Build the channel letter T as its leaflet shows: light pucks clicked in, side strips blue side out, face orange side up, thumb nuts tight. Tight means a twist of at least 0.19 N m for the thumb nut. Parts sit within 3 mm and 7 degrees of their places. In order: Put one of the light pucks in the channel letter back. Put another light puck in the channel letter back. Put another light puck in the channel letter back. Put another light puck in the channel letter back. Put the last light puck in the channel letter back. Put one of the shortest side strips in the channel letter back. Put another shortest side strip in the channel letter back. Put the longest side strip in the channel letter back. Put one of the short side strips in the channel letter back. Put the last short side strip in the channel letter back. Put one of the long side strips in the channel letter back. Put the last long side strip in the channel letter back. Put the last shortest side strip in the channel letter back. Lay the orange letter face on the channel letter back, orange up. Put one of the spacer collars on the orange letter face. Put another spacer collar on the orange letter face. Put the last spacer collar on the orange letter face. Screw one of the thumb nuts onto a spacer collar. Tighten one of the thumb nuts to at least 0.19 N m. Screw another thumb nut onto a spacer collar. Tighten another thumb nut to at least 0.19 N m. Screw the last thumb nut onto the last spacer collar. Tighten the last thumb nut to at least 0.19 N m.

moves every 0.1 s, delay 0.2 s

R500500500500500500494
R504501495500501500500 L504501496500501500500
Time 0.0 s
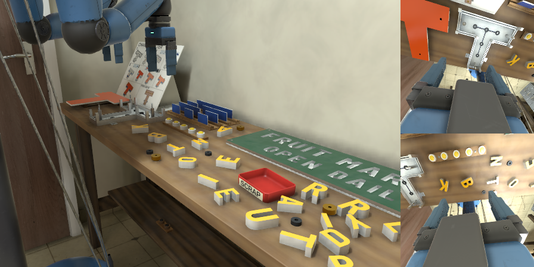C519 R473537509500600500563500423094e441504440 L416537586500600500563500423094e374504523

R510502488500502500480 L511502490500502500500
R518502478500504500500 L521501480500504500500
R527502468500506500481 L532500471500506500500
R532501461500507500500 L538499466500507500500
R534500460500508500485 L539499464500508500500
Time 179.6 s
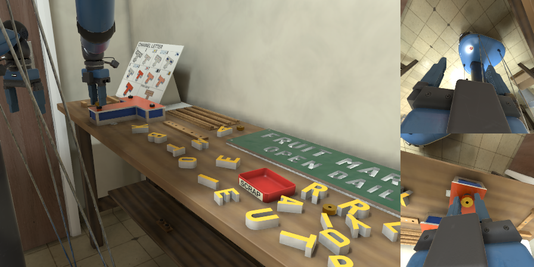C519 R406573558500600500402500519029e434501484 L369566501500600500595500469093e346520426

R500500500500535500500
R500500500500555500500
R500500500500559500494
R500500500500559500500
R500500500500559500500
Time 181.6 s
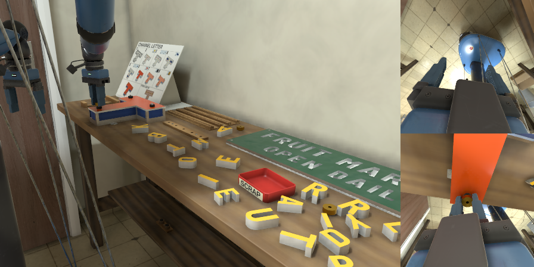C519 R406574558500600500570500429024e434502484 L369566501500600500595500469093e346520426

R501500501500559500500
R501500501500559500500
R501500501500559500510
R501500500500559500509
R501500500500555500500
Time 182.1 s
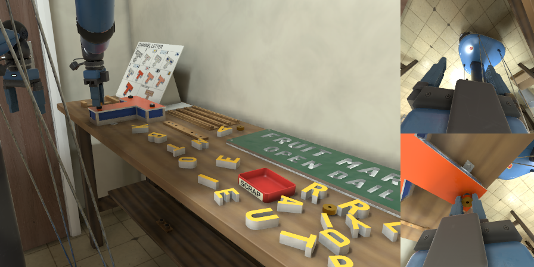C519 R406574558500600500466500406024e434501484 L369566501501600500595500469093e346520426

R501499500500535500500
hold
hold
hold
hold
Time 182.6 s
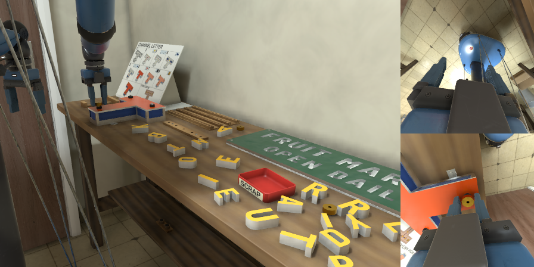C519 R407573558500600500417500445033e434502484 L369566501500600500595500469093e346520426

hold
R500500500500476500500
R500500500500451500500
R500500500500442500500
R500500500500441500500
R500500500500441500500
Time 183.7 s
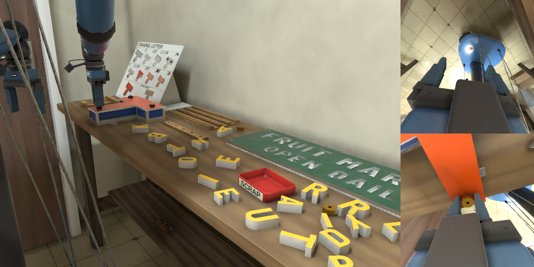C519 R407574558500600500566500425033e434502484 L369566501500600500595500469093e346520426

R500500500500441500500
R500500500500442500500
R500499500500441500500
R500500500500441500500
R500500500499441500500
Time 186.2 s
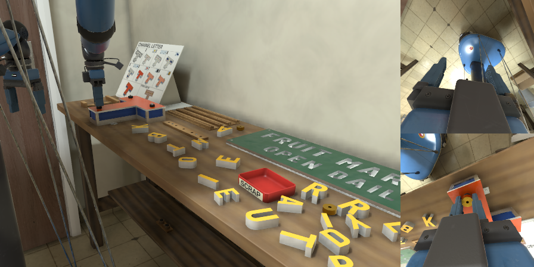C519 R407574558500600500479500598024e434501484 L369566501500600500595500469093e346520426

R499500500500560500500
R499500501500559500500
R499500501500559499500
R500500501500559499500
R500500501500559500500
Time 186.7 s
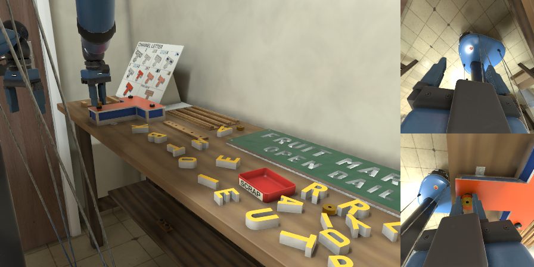C519 R407574558500600500579500561024e434501484 L369566501500600500595500469093e346520426

R500500501500559500500
R500500501500559500500
R500500501500559500500
R500500501500559499500
R500500501500559499500
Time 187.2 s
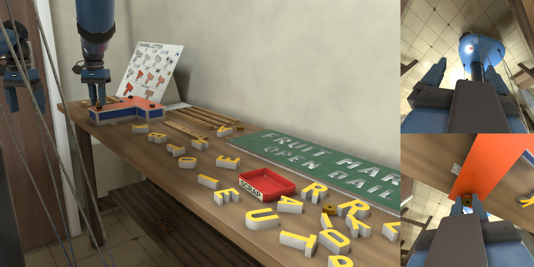C519 R406574558500600500584500446024e434502484 L369566501500600500595500469093e346520426

R501500501500560499500
R501500501500559500500
R501500501500559500500
R501500501500559499500
R501500500500559499510
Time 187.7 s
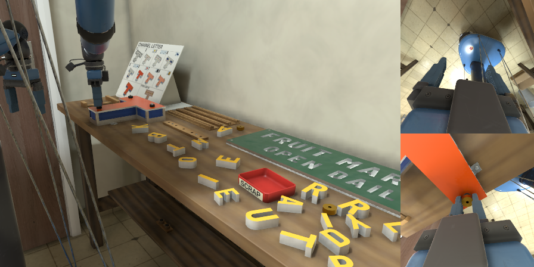C519 R406574558500600500488500401024e434502484 L369566501501600500595499469093e346520426

R501500500500560500509
R501500500500551500500
R500500500500509500500
R500500500500465500500
R500500500500445500500
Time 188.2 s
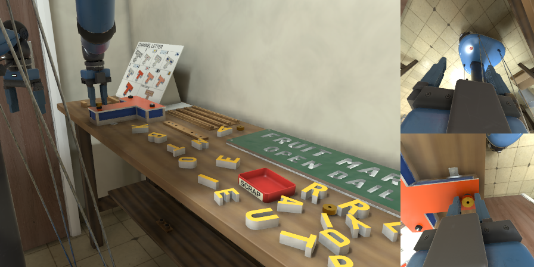C519 R407574558500600500427500431033e434502484 L369566501500600500595500469093e346520426

R500500500500441500500
R500499500500441500500
R500499500500441500500
R500500499500441500500
R500500499500440500500
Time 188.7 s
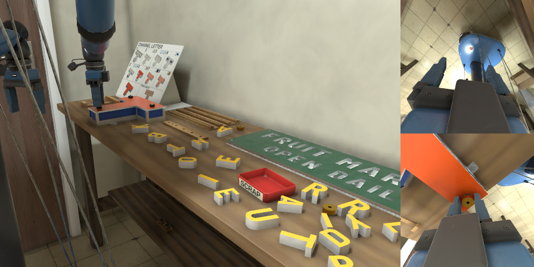C519 R407574558500600500526500404033e434501484 L369566501500600500595500469093e346520426

R500500500500441500500
R500500500500441500500
R500500500500441500500
R500500500500441500500
R500499500500441500500
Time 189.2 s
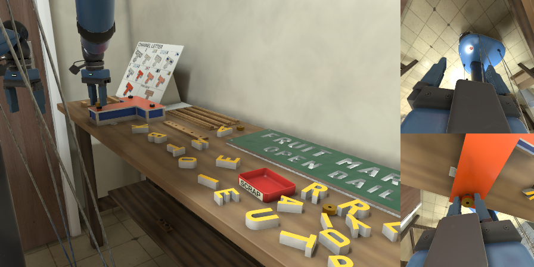C519 R407574558500600500598500482033e434501484 L369566501500600500595500469093e346520426

R500499500500441500500
R500500499500441500500
R500500500500441500500
R500500500500441500500
R500499500500441500500
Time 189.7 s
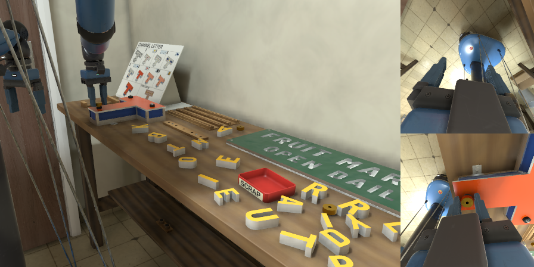C519 R406574558500600500550500587033e434502484 L369566501500600500595500469093e346520426

R500500500500441500500
R500500500500441500500
R500500500500441500500
R500499500500441500500
R500499500500441500500
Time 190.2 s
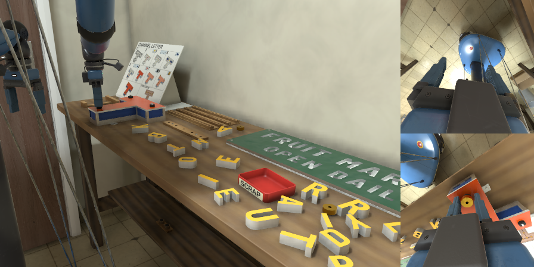C519 R407574558500600500453500588033e434501484 L369566501500600500595500469093e346520426

R500500500500440500487
R500500499500441500500
R500500499500445500500
R500500500500466500500
R500500500500488500500
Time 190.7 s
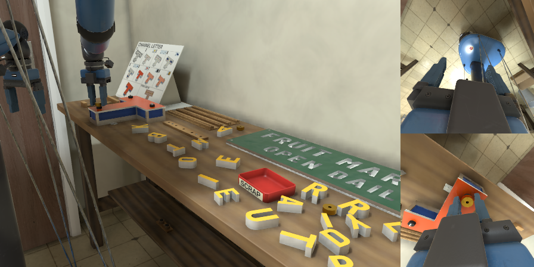C519 R407574558500600500400500499032e434501484 L369566501500600500595500469093e346520426

hold
hold
R500499500500500500493
R500499500500500500504
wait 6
R501499500500525500500
R501499500500550500500
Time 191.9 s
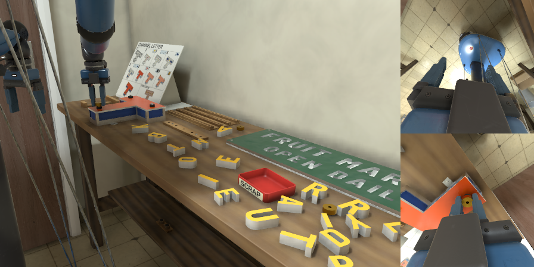C519 R406574558500600500400500493025e434501484 L369566501500600500595500469093e346520426

R500499500500558500500
R500499500500559500500
R500499500500559500500
R500499500500559500500
R500499500500559499500
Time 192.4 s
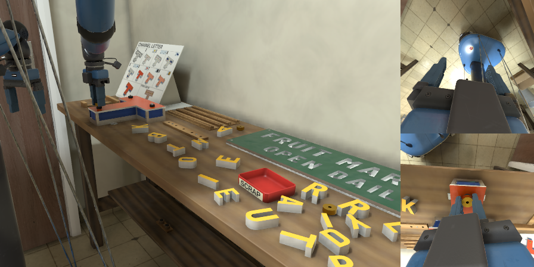C519 R407574558500600500439500579024e434501484 L369566501500600500595500469093e346520426

R500499500500559499500
R500499500500559500500
R500499500500560500500
R500499500500559500500
R500499500500559500500
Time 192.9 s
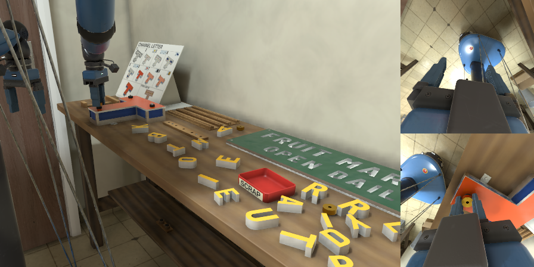C519 R407574558500600500555500584024e434502484 L369566501500600500595500469093e346520426

R500499501500559500500
R500499501500559500500
R500499501500559499500
R500499501500559499500
R500499501500559500500
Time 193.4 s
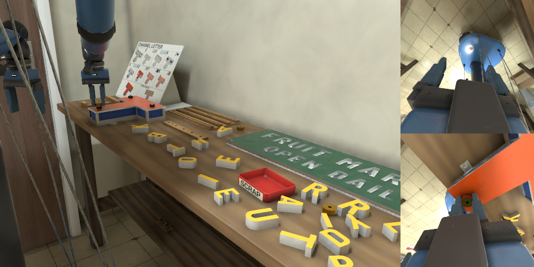C519 R406574558500600500600500499024e434502484 L369566501500600500595500469093e346520426

R501499501500560500500
R501499501500559500500
R501499501500559499500
R501499501500559499500
R501499500500559500500
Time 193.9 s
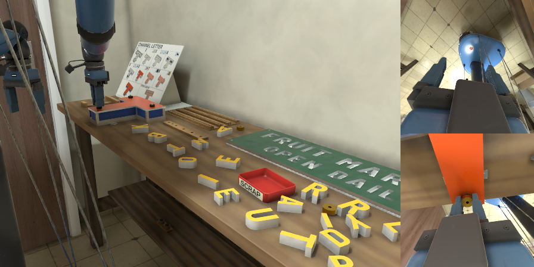C519 R406574558500600500532500405024e434502484 L369566501501600500595500469093e346520426

R501499500500559500500
R501499500500560500510
R501499500500559500509
R501499500500551500500
R501499500500510500500
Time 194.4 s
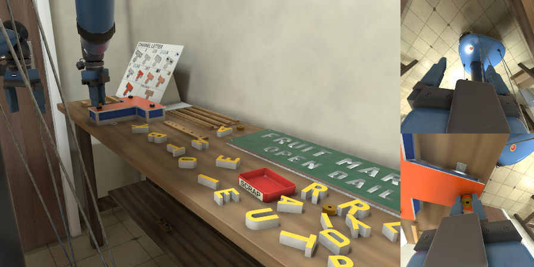C519 R406574558500600500437500422024e434502484 L369566501501600500595499469093e346520426

R501499500500465500500
R501499500500444500500
R501499500500440500500
R501499500500439500500
R500500499500440500500
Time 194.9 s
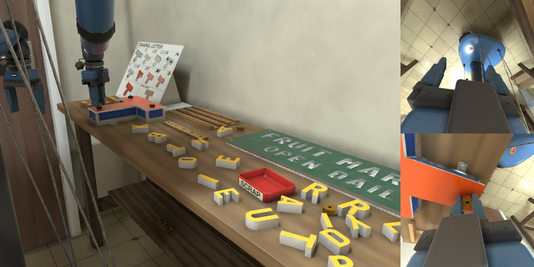C519 R407574558500600500493500400033e434502484 L369566501501600500595500469093e346520426

R500500499500441500500
R500500500500441500500
R500500500500441500500
R500500500500441500500
R500500499500441500500
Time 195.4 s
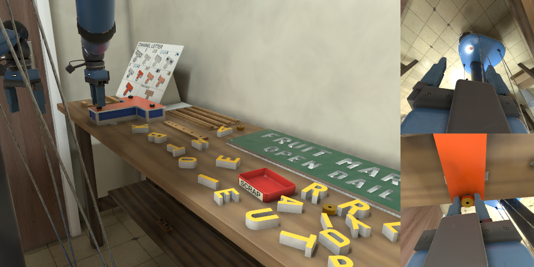C519 R407574558500600500581500442033e434502484 L369566501500600500595500469093e346520426

R500499500500440500500
R500499500500440500500
R500499500500441500500
R500500499500442500500
R500500500500441500500
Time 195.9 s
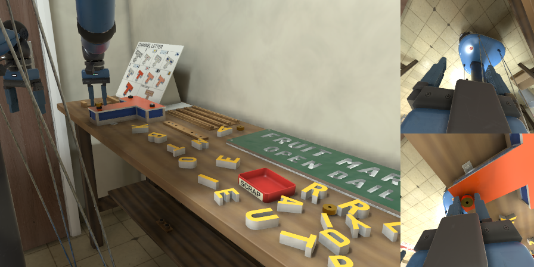C519 R407574558500600500582500557033e434502484 L369566501500600500595500469093e346520426

R500500500500441500500
R500500500500441500500
R500500500500441500500
R500499500500441500500
R500499500500441500500
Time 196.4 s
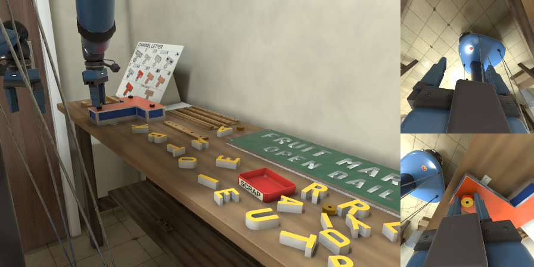C519 R407574558500600499496501600033e434501484 L369566501500600500595500469093e346520426

R500500500501440500487
R500500500501441500500
R500500499500445500500
R500500500500466500500
R500500499500488500500
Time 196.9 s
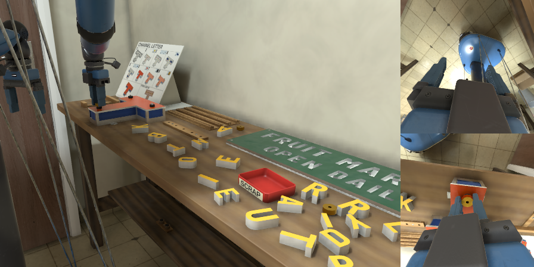C519 R407574558500600500409500542026e434502484 L369566501500600500595500469093e346520426

R500500499500498500492
hold
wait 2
R500500499499522500500
R500500499500543500500
R500500499500550500500
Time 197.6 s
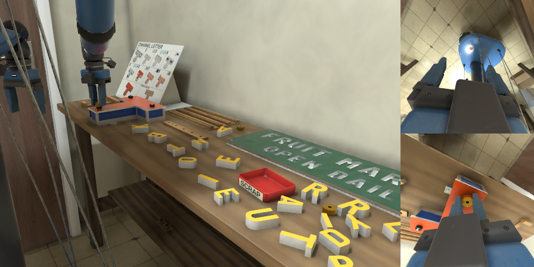C519 R407574558500600500407500536026e434501484 L369566501500600500595500469093e346520426

R500500500500551500500
R500500500500551500500
R500500500500549500500
R500500500500537500500
R500500500500524500500
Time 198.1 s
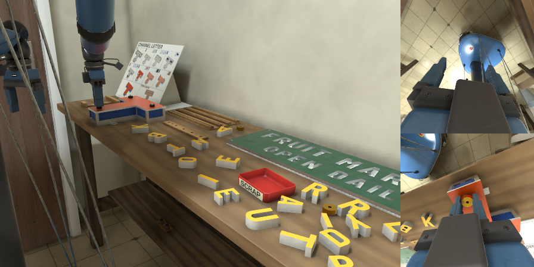C519 R407574558500600500483500599026e434501484 L369566501500600500595500469093e346520426

R500500500500518500500
R500500500500517500500
R500500500500516500500
R500500500500519500500
R500500500500531500500
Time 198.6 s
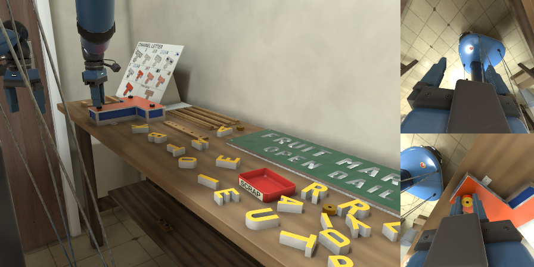C519 R407574558500600500518500598026e434502484 L369566501500600500595500469093e346520426

R500500500500541500500
R500500500500535500500
R500500501500524500500
R500500501500518500500
R500500501500517500500
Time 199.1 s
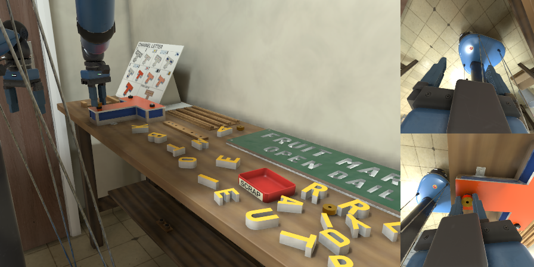C519 R407574558500600500569500573026e434501484 L369566501500600500595500469093e346520426

R500499501500517500500
R500499501500519500500
R500500501500531500500
R500500501500542500500
R500500501500535500500
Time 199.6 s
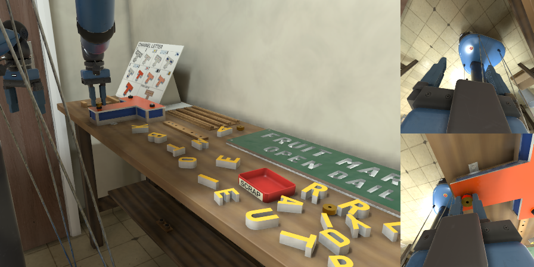C519 R407574558500600500590500543026e434501484 L369566501500600500595500469093e346520426

R500500501500524500500
R500499501500518500500
R500499501500517500500
R501499501500517500500
R501499501500519500500
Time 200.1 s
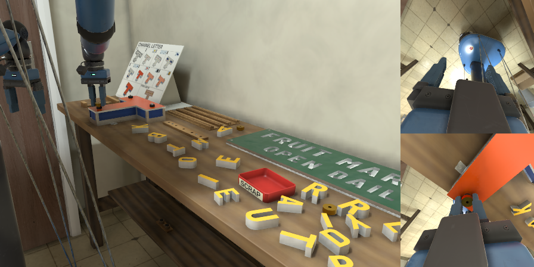C519 R406574558500600500600500490026e434502484 L369566501500600500595500469093e346520426

R501500501500531500500
R501500501500544500500
R501500501500550499500
R501500501500551499500
R501500501500551499500
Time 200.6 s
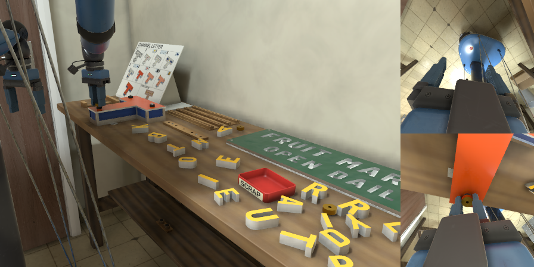C519 R406574558500600500577500436026e434501484 L369566501501600500595500469093e346520426

R501500501500549500500
R500500500500483500500
hold
hold
hold
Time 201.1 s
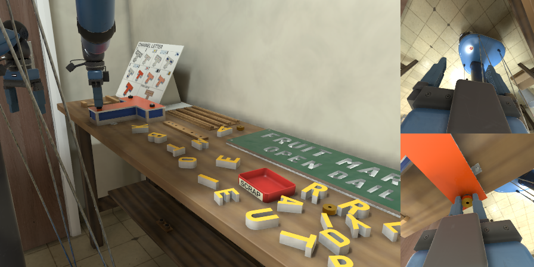C519 R407574558500600500544500410025e434501484 L369566501500600500595500469093e346520426

hold
R499500499500513500500
R499500499500526500500
R499500500500531500500
R500500500500531500504
